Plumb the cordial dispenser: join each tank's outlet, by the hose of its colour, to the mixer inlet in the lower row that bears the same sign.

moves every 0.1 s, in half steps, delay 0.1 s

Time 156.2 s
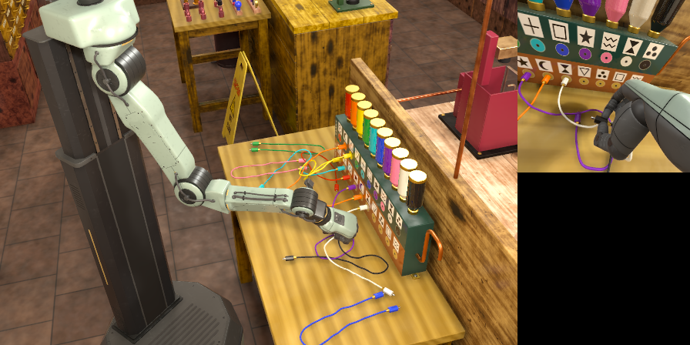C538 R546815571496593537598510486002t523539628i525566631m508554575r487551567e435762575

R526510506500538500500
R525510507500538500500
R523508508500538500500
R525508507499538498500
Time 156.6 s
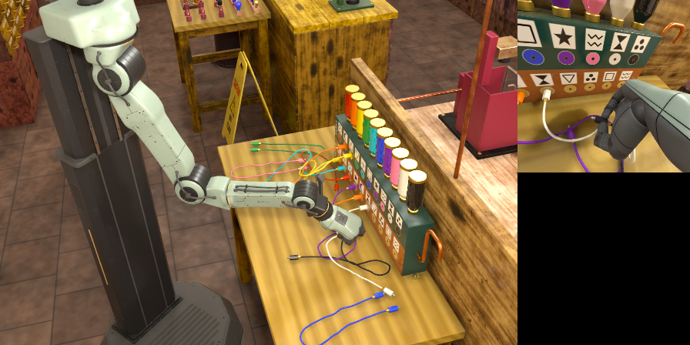C538 R552817572506593537590511458002t523539628i525566631m508554575r487551567e435762579

R525510507497538499500
R525510509498538501500
R525510509500538500500
R525510507500538500500
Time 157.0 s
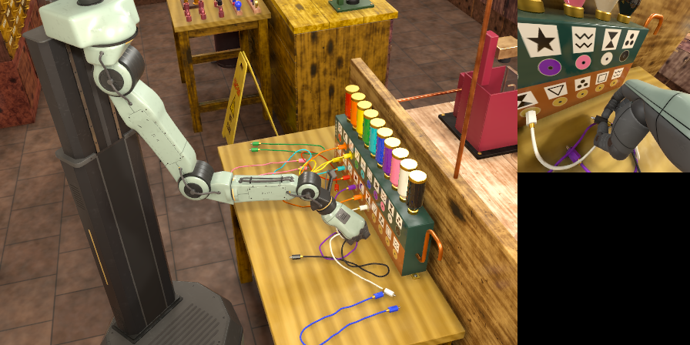C538 R558819574517593533574510434002t523539628i525566631m508554575r487551567e437762582

R526508506500538500500
R527508508500538500500
R525508509500538500500
R525508509500538500500
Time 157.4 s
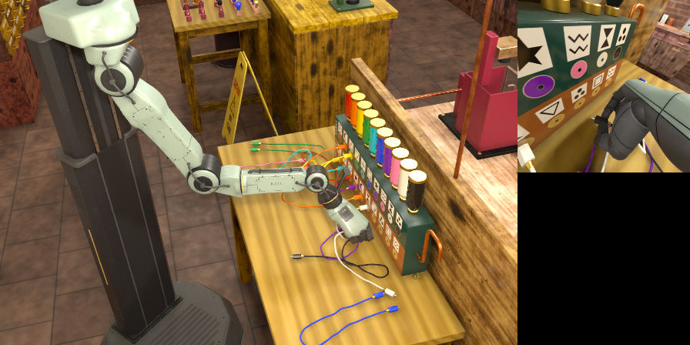C538 R564821575525593527552511415002t523539628i525566631m508554575r487551567e443759586

R523508508500538500500
R519506505501538502500
R515504506500532500500
R511502503500524500500
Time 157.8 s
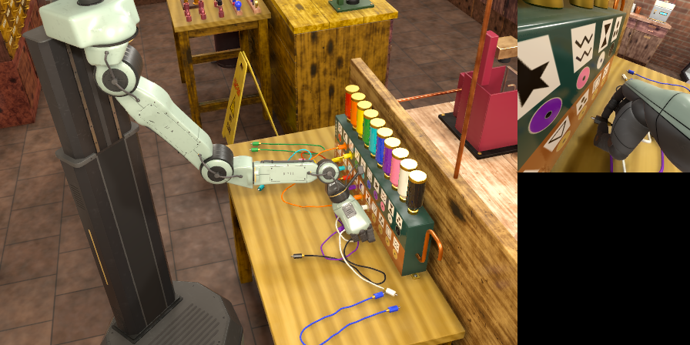C538 R569822576532593520525511404002t523539628i525566631m508554575r487551567e453753590

R505500502500512500500
R502498499500504500500
R500500500
hold
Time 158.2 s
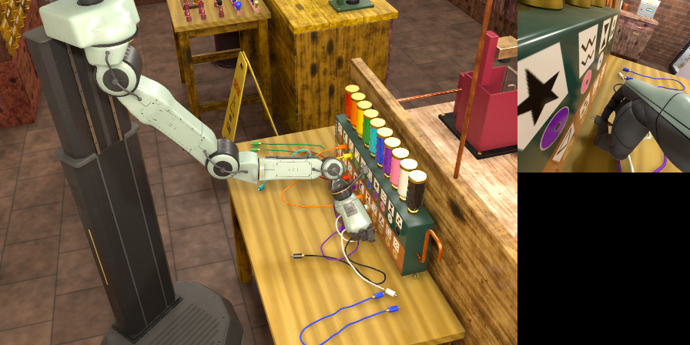C538 R570823577534593517517511402002t523539628i525566631m508554575r487551567e458750592

R500500500
hold
R500500500
R508500502
R516498507
R516500507499500503500
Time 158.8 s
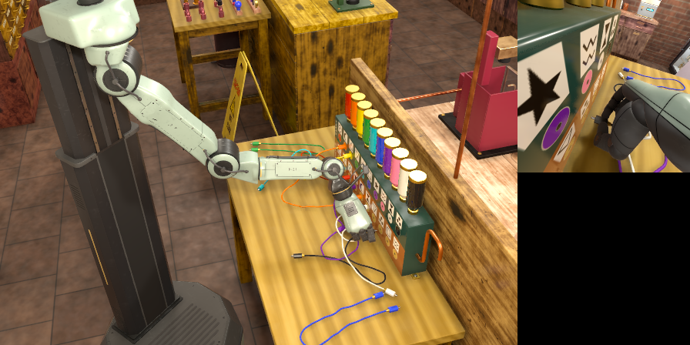C538 R571823577534593517517511402002t523539628i525566631m508554575r487551567e459749592

R511500503
R508500502
R507500501
R507498501500504496500
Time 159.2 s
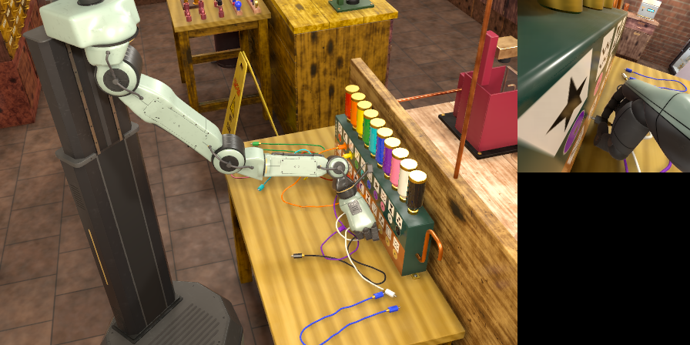C538 R573823578532593516517511402002t523539628i525566631m508554575r487551567e463746592

R508498502502506495500
R506500503502504495500
R509498504502504495500
R510498506502502495500
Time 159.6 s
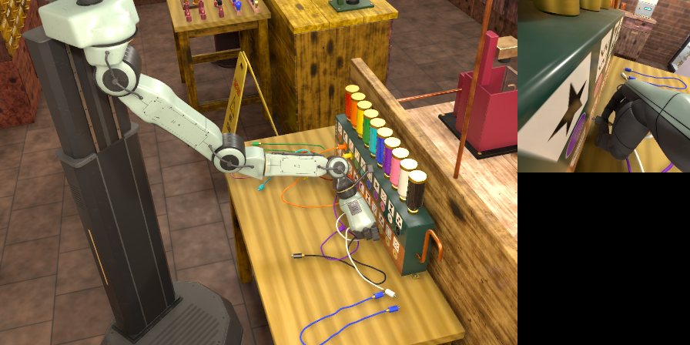C538 R574823578536592516515512402002t521539628i525566631m508554575r487551567e463745593

R513498507500502496500
R515498506500502496500
R518496508502502495500
R520496507503502496500
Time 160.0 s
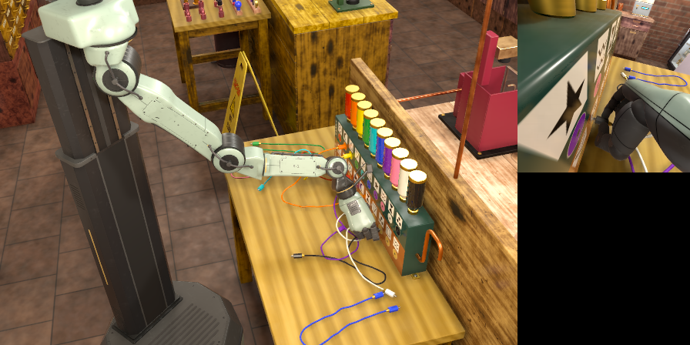C538 R575823578539591516513512402002t521539628i525566631m508554575r487551567e463745593

R521496509501502497500
R521496509
hold
hold
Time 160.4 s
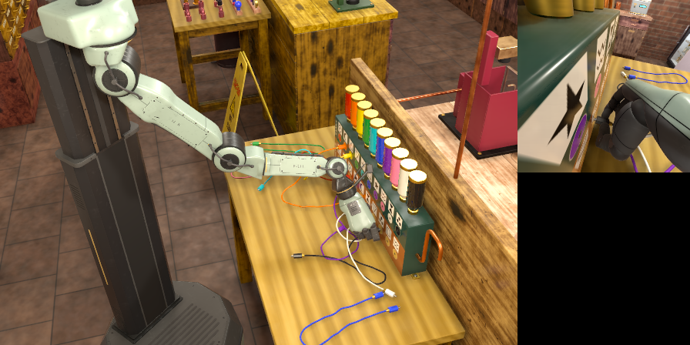C538 R575823578541590516511512401002t519540628i524567631m508554575r487551567e464745593

R518492511
R518490511
R519490510
R524490510
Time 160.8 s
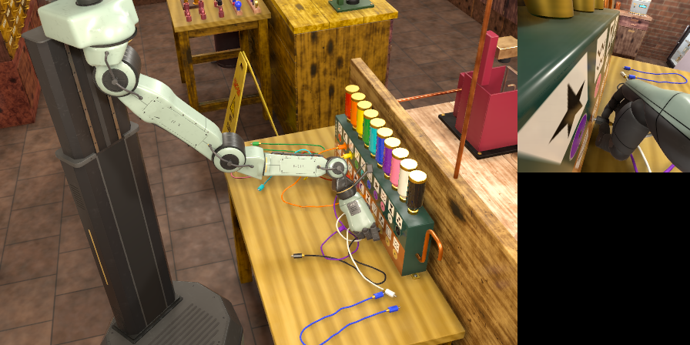C538 R575823578540590516511512401002t520540628i524567632m508554575r487551567e463745593

hold
R519492510
hold
hold
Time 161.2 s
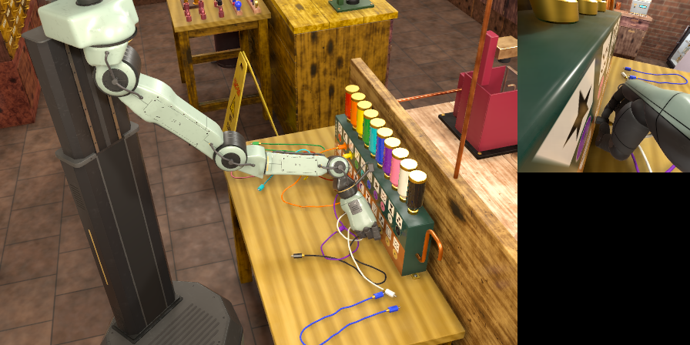C538 R576823579540590516511512401002t520540628i524567632m508554575r487551567e464744594

R507496505
R497498499
R497500499t504516493i503485490m500499503r500499503
R497500499t502505498i501499496m500498508r500498506
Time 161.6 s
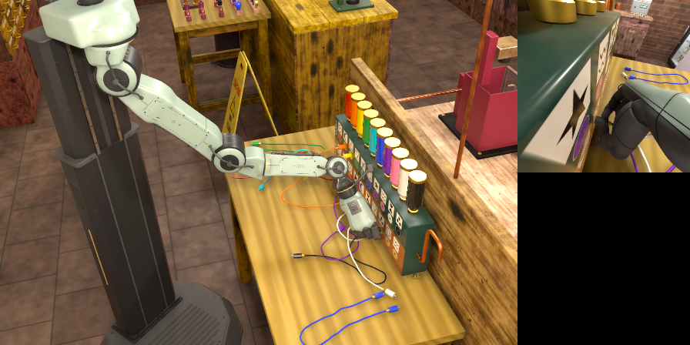C538 R576823579541590516512512401002t521539628i525566632m508554575r487551567e463745593

Rt501497501i499509499m499500510r500497511
Rt500496501i498511499m499501509r500498510
Rt500495501i497510500m500500507r500499509
Rt500497500i499504500m500500503
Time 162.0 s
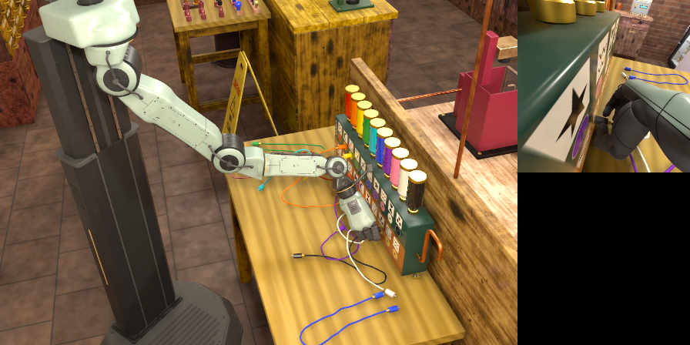C538 R576822579541590516512512401009t522537629i524576630m508553586r487548579e462746593

Rt501499499m500500502r500500503
Ri500499500m500500501
Rt500501500i500499500
Rr500501500
Rr499501499
hold
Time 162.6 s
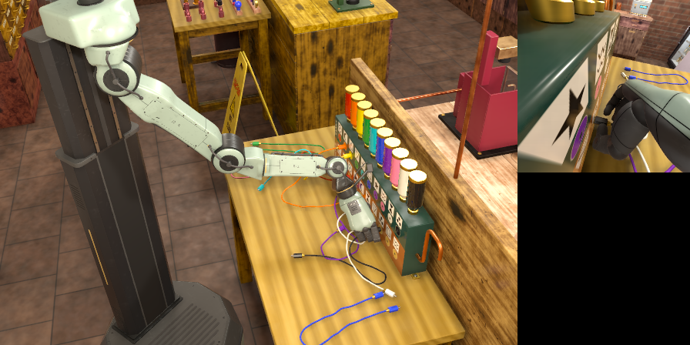C538 R576822578541590516512512401010t522536629i523578630m508553590r487549582e462746593

R500496500r500500499
R495478498r500500499
R487460493t500498500i500502500
R482446476499498498500
R481438453497496499500i500501500r500499499
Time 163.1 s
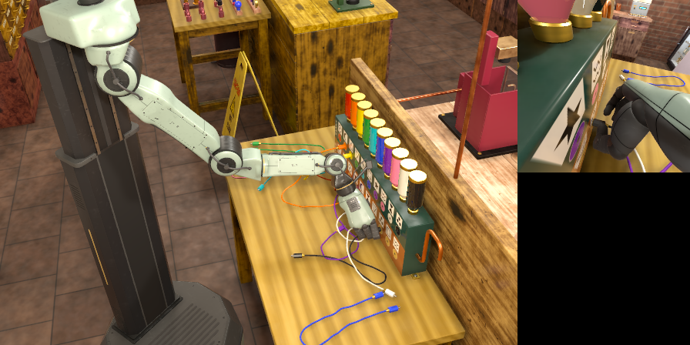C538 R574818578541590516512512401011t522536629i523578630m508553590r486549581e459748593

R478452428496494500500
R479470409496492500500
R482490398496490497500
R485502396495490498500
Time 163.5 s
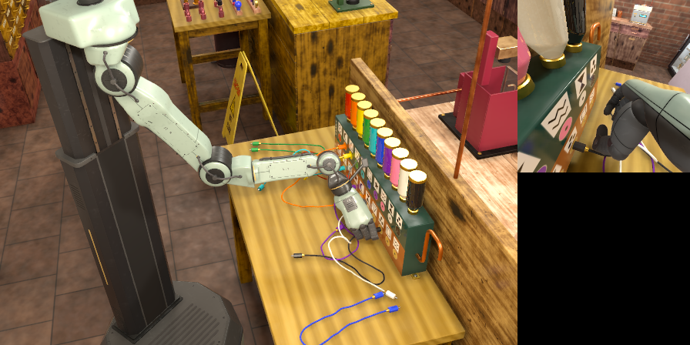C538 R570807563540590515516509402013t522534629i523579630m508553590r486548580e452754587

R483512397495490498500
R484514399495490498500
R483520400495492498500
R486526405494492497500
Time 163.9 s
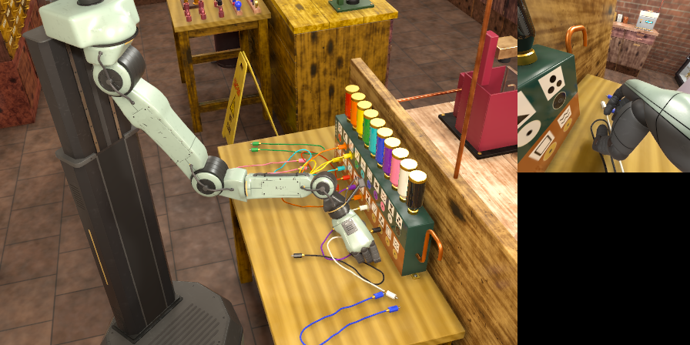C538 R567809540540590516525506403013t522534629i523579630m508553590r486548580e448756577

R488540426494492497500
R493550451496492497500
R496546477496492497500
R499536494496494497500
